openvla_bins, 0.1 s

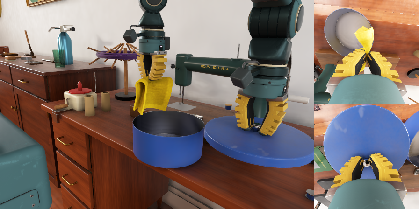R 198 41 422, -2 96 29, -75 -21 63, 14. L -16 -81 596, -2 96 29, -70 -22 68, 2. Camera 299, 2 -96 -29

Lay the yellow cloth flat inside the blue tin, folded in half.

128 128 128 128 128 128 10 131 137 127 128 128 128 7
